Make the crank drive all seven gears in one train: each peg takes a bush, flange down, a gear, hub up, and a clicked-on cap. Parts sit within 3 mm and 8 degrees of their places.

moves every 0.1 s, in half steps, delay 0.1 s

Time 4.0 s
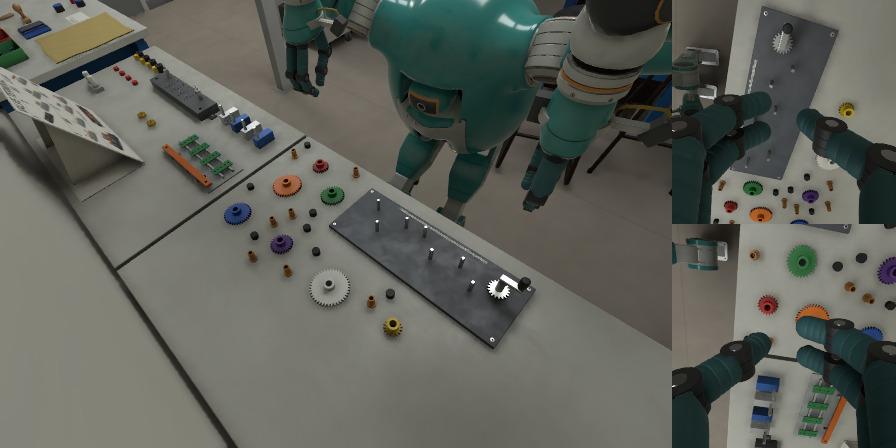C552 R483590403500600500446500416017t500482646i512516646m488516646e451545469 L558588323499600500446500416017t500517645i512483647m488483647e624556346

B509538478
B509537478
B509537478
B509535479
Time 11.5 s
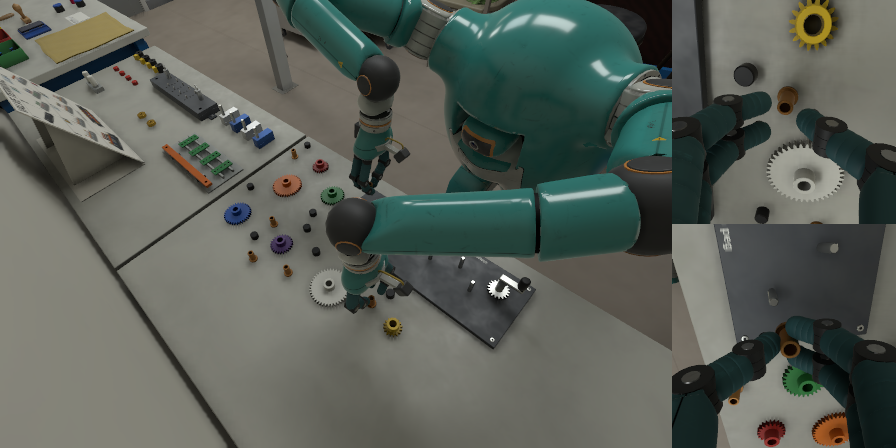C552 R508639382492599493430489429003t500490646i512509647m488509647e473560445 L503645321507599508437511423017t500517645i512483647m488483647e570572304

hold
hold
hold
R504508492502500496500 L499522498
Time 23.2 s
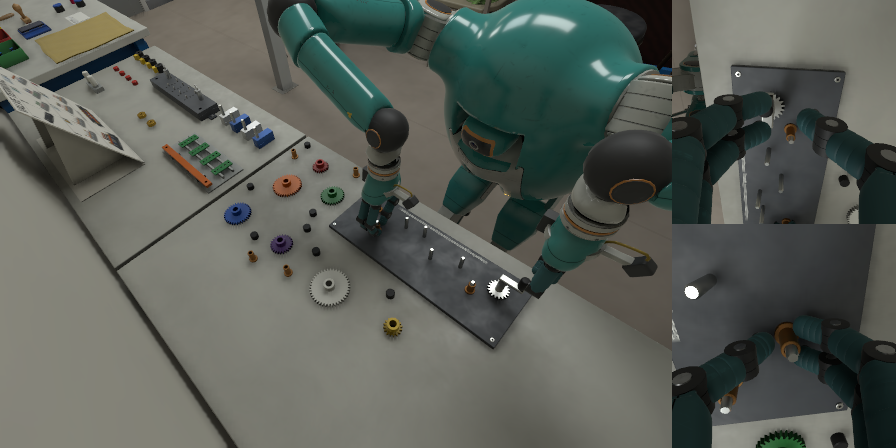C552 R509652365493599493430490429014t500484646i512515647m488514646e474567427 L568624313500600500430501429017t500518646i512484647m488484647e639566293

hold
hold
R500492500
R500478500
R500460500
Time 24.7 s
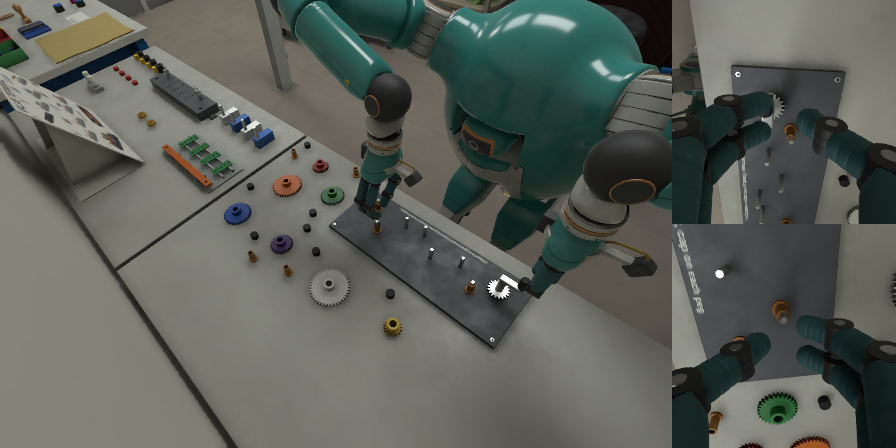C552 R509637365493599493430490429017t500482646i512517647m488516646e476560431 L568624313500600500430501429017t500518646i512484647m488484647e639566293

B498486500
B497484500
B498489500
hold
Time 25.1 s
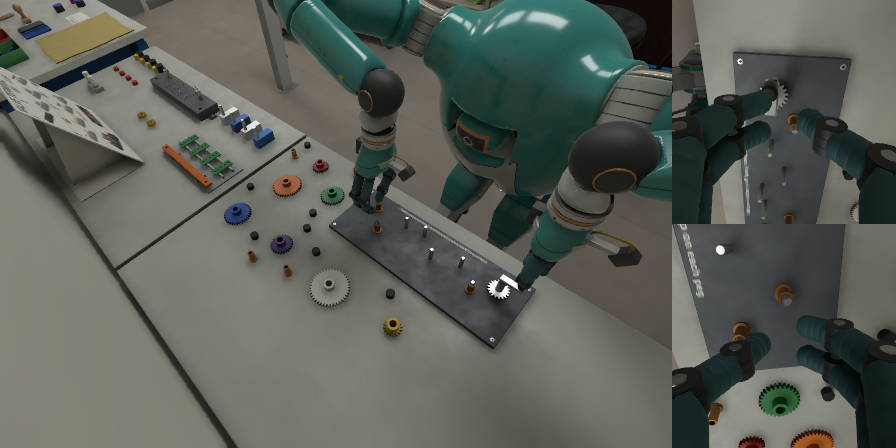C552 R506637370493599493430490429017t500482646i512517647m488516646e473560436 L564624318500600500430500429017t500518646i512484647m488484647e636566299

hold
hold
hold
hold
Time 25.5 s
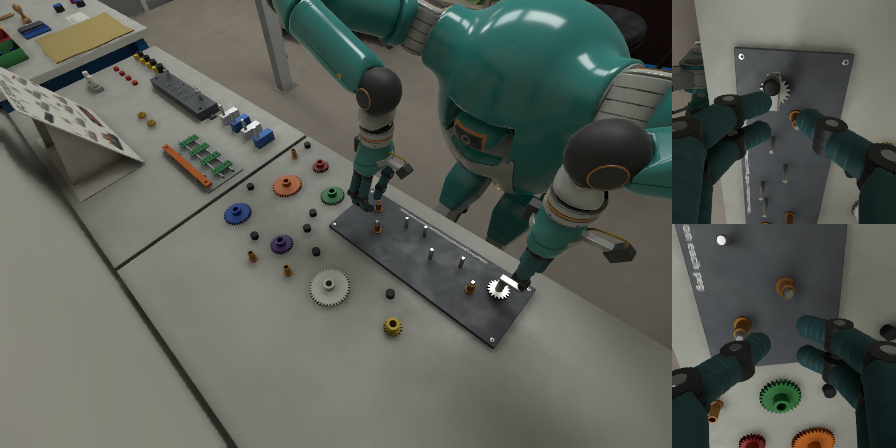C552 R506637370493599493430490429017t500482646i512517647m488516646e473560436 L565624318500600501430501429017t500518646i512484647m488484647e636566299

hold
hold
R492498512 L493498511
R480496527 L482496525
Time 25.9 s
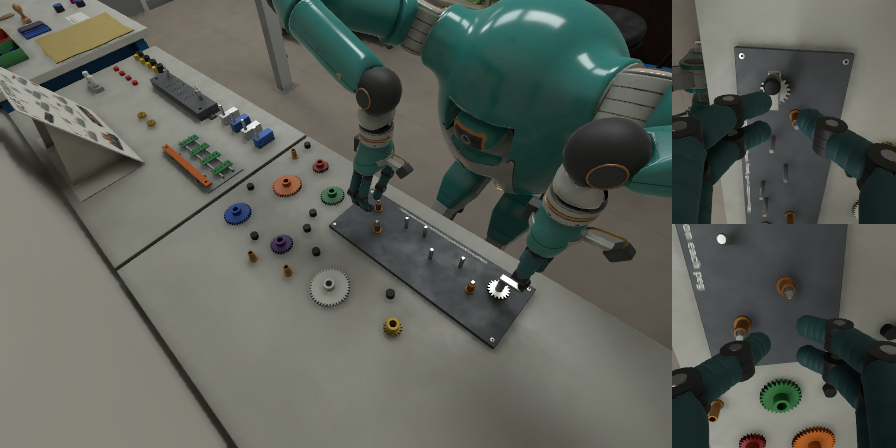C552 R506637370493599493430490429017t500482646i512517647m488516646e473560436 L565624318500600500430501429017t500518646i512484647m488484647e636566299

R463496546 L464496548502500499500
R449496563 L451498566
R443498576e481506596 L443500578502500499500e407462507
R441500580e488508601 L439502584502500499500e399460513
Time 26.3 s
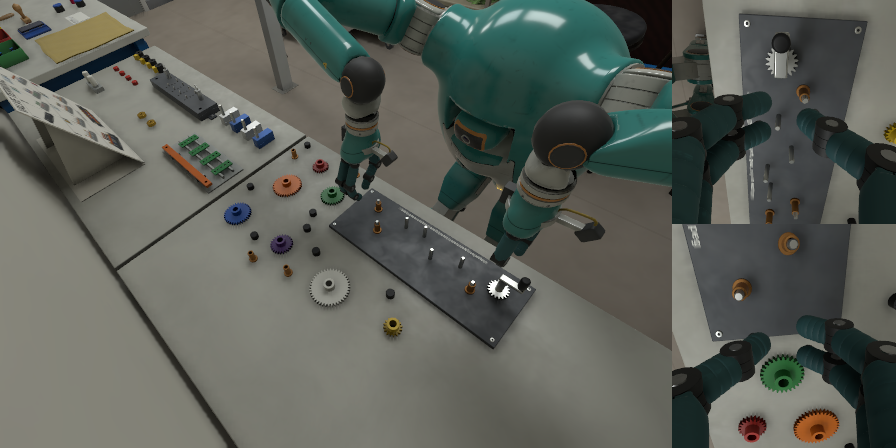C552 R497636382493599492430490429017t500482646i512517647m488516646e468561454 L556623330501600501430501429017t500518646i512484647m488484647e620559299

R438502579e492514603 L441502585503500497500e397466520
R438504579e500518604 L441504585e397472526
R438506579e506520601 L438506585e397476533
R438506579 L439506584503500500500e401480540
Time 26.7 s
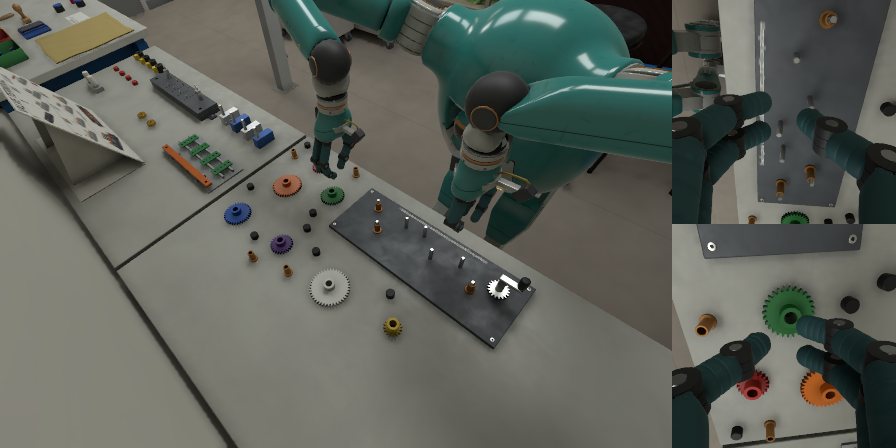C552 R485636397493599492430490429017t500482646i512517647m488516646e467563471 L544624346503600502430503429017t500518646i512484647m488484647e602554303

R437508581 L439508584503500497500e403484546
R438510579 L439510584503500497500
R440512578 L439510584
R440514578 L441512582503500500500
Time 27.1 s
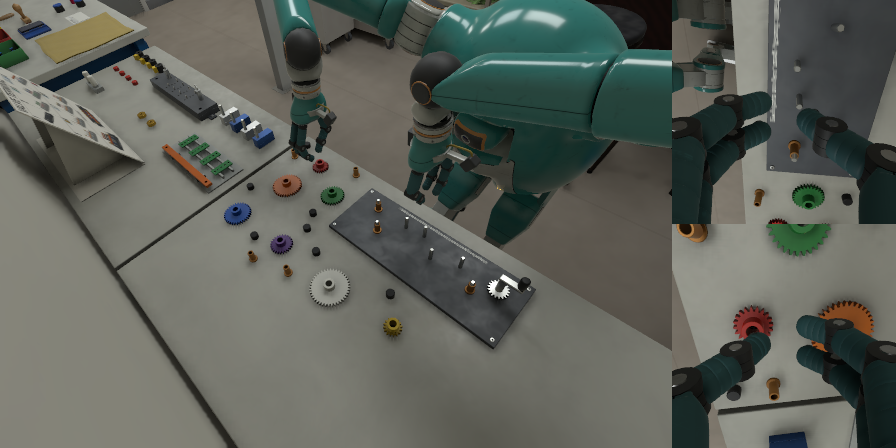C552 R471638415493599492430490429017t500482646i512517647m488516646e471569493 L530625364504600503430505429017t500518646i512484647m488484647e580550313

R442522574 L439514584503500500500
R450528565 L439516584503500500500e427508568
R464528545 L441520582503500497500e431512573
R481524524 L443522581
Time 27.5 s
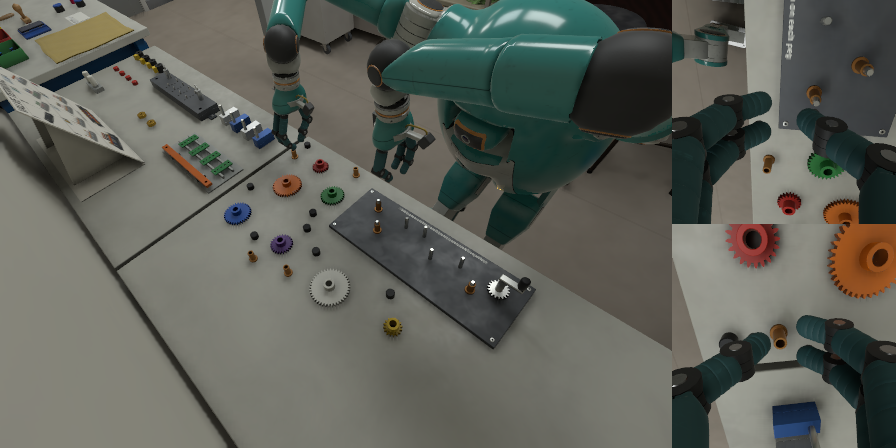C552 R458644433493599493430490429017t500482646i512517647m488516646e479575509 L515629385505600505430507429017t500518646i512484647m488484647e558553331

R494516508 L441526580503500500500
L444534577503500500500
R500500500 L449544570
L457550558503500500500
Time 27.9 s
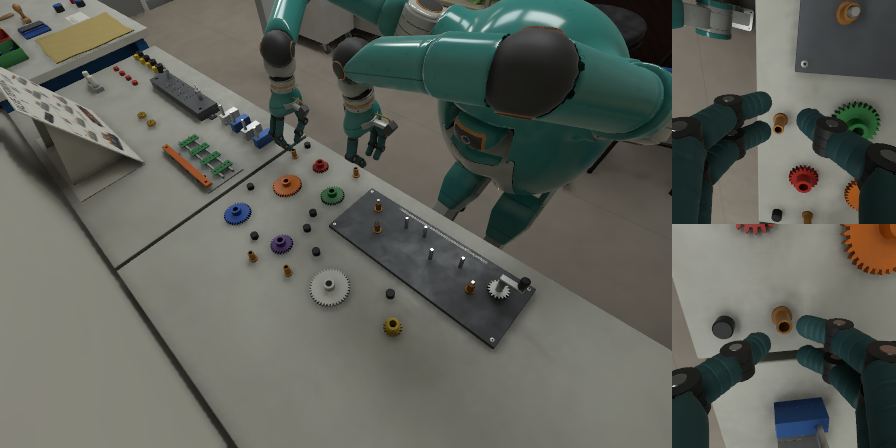C552 R457646435493599493430490429017t500482646i512517647m488516646e479575509 L504634400507600506430510429017t500518646i512484647m488484647e548558343

L474546534
L489534515
L498516504
L500504500
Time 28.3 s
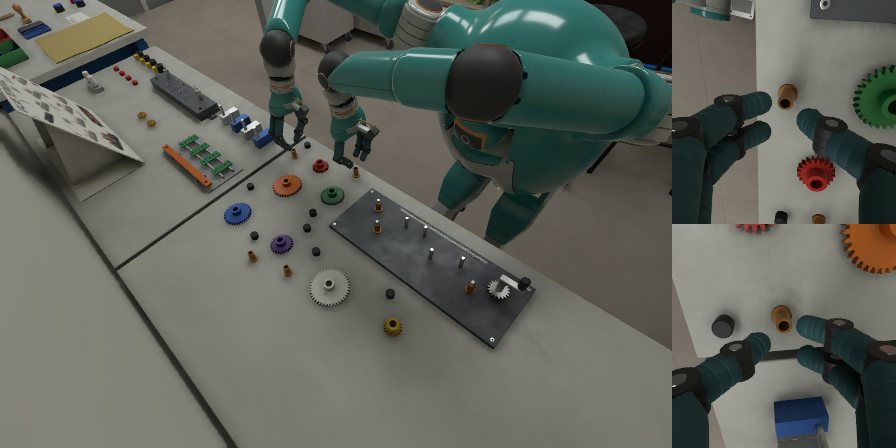C552 R457646435493599493430490429017t500482646i512517647m488516646e479575509 L498644409508599508430511429017t500518646i512484647m488484647e541566352

hold
L500500500
L500502500
L499516498
L499532498
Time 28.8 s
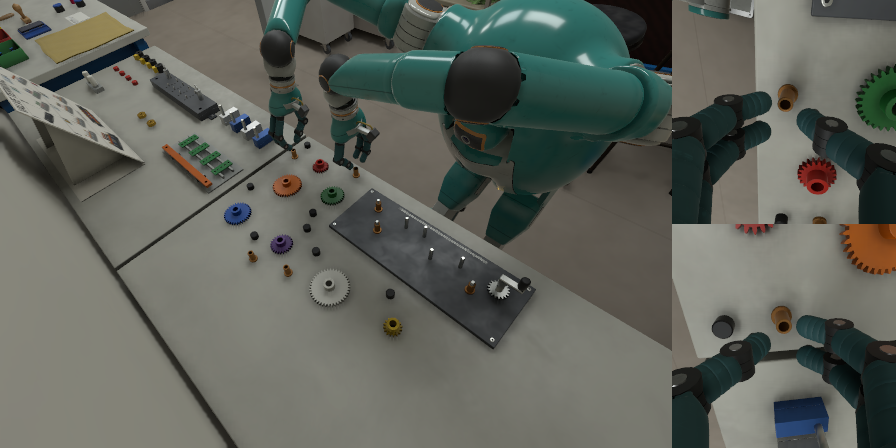C552 R457646435493599493430490429017t500482646i512517647m488516646e479575509 L498645409507599508430510429017t500518646i512484647m488484647e541567352

L499534498
L500528500
L500520500
L500512500
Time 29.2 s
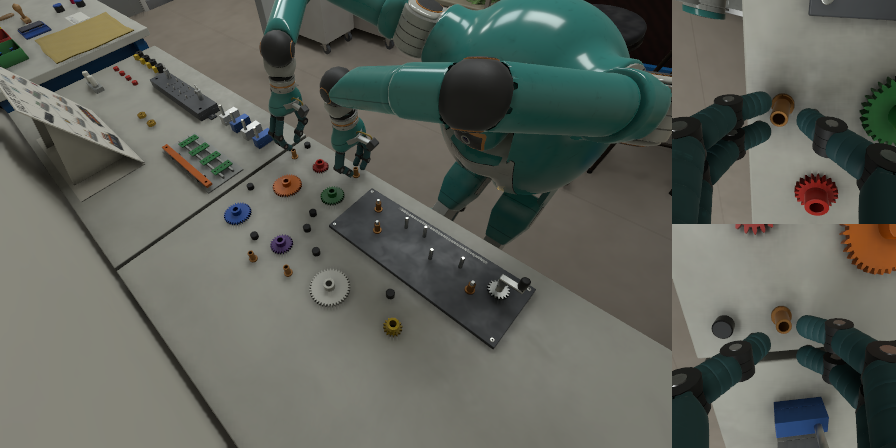C552 R457646434493599493430490429017t500482646i512517647m488516646e479575509 L497651409507599508430510429017t500518646i512484647m488484647e540570352

L500506500
hold
hold
hold
Lt500495500i500505500m500505500
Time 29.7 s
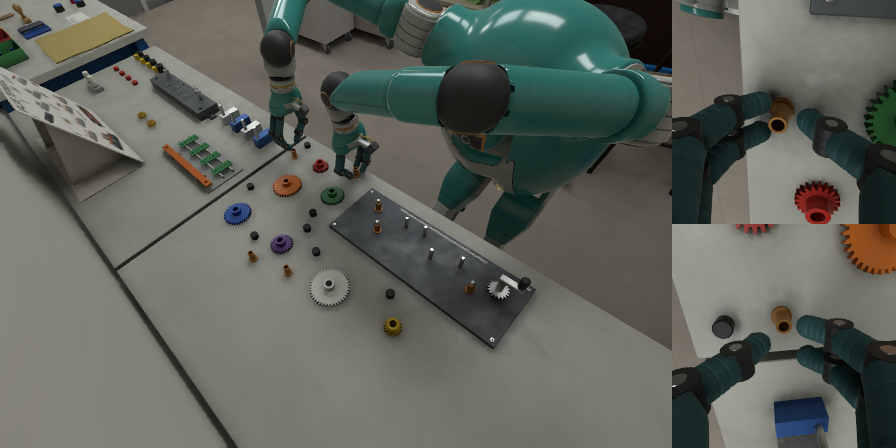C552 R457646435493599493430490429017t500482646i512517647m488516646e479575509 L497653409507599508430510429017t500518646i512484647m488484647e539570352

hold
Lt500495500i500505500m500506500
Lt500495500i500505500m500506500
Lt500495500i500505500m500506500
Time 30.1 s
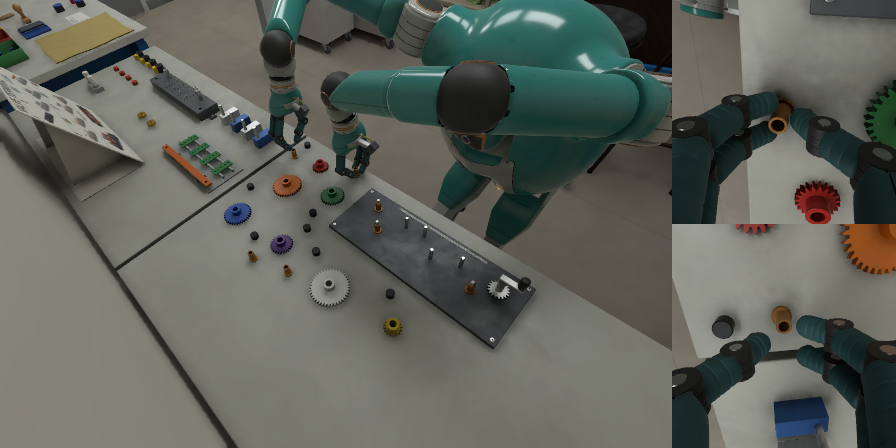C552 R457646435493599493430490429017t500482646i512517647m488516646e479575509 L497653409507599508430510429007t500512646i512488647m488489647e539570352

Lt500499500i500506500m500506500
Lt500497499i500502499m500502499
Lt500496498i500502498m500502498
L500492500t500494498i500504498m500504498
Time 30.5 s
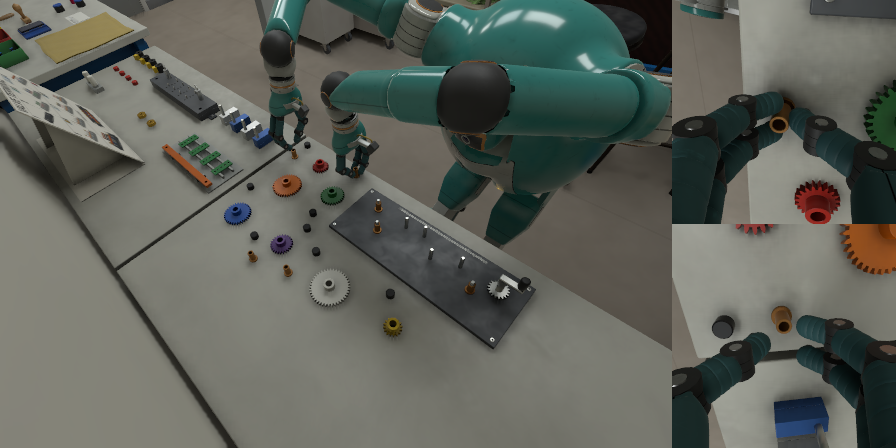C552 R457646435493599493430490429017t500482646i512517647m488516646e479575509 L497653409507599508430510429003t500511646i512491647m488492647e539570352

L503476497t500494498
L512460480i500504499
L530452452
L548454429
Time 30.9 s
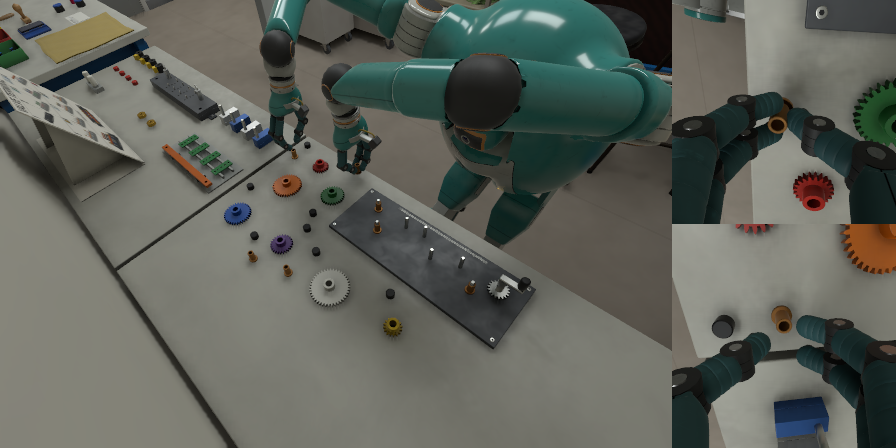C552 R457646435493599493430490429017t500482646i512517647m488516646e479575509 L499646406507599507430510429001t500510646i512491647m488492647e541567350

L556464417
L560474412
L560482409e564474424
L560486409
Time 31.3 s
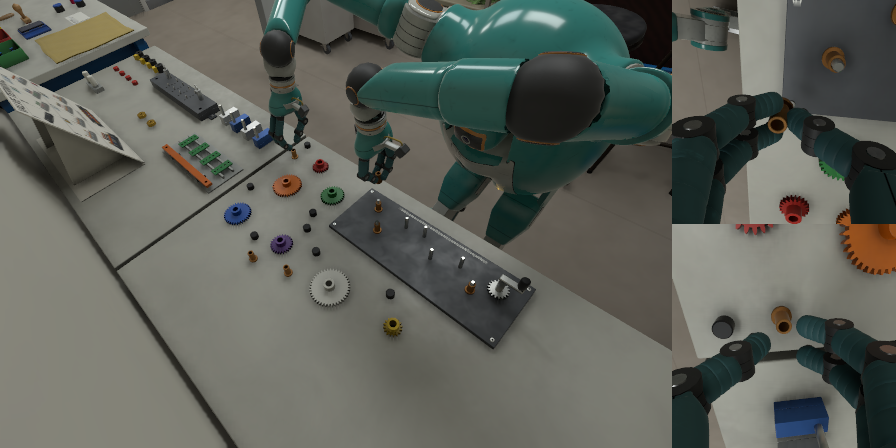C552 R457646435493599493430490429017t500482646i512517647m488516646e479575509 L512639388506599508430510429001t500510646i512491647m488492647e553559332

L561488411
L561492408
L560494409
L560496409
